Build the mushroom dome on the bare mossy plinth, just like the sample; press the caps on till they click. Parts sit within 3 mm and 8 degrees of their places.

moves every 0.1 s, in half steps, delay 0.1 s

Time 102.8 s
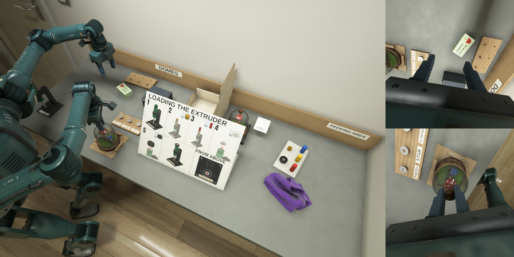C554 R400704405500600500513500401020e406646330 L397687477500600500545500589060e327654492

hold
hold
hold
hold
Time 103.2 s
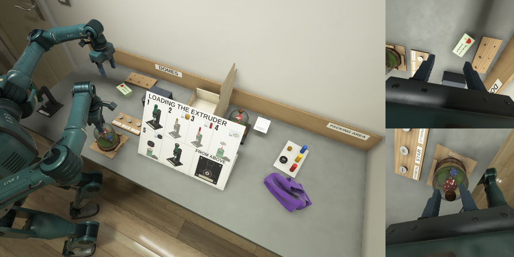C554 R400704405500600500513501401043e406646330 L397688477500600500545500589060e327654492

hold
R500490500
R500474500
R497458493
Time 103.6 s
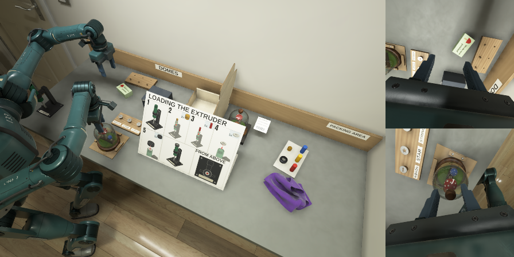C554 R400703405500600500513501401045e406646330 L397688477500600500545500589060e327654492

R494446482
R485450464e502466466
R476466441e508470446 Le496492499
R471480426
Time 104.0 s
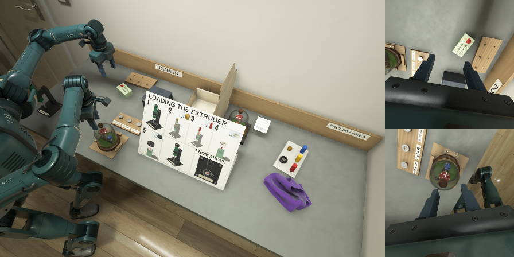C554 R398692400500600501513501401045e406640326 L397688477500600500545500589060e327654492

R469488419
R468492423
R472496434
R479498448
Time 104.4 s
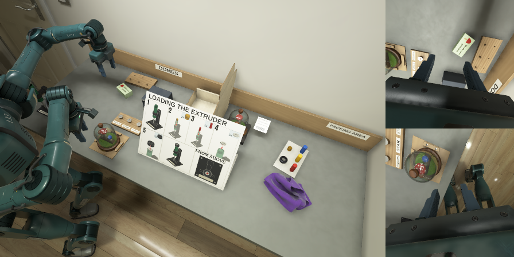C554 R391690383500600501513501401045e408637311 L397687477500600500545500589060e326653492

R486498462
R491498477
R496500491
hold
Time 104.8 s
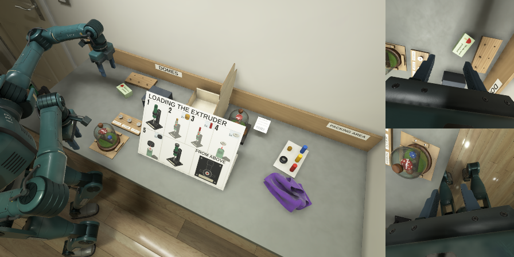C554 R388689375499600501513501401045e409636303 L397687477500600500545500589060e326653492

hold
R500500500
hold
hold
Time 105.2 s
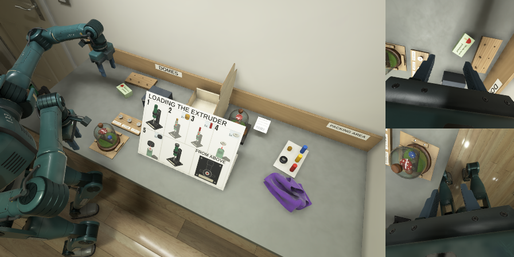C554 R388689375499600501513501401045e409636303 L397688477500600500545500589060e326653492

hold
hold
hold
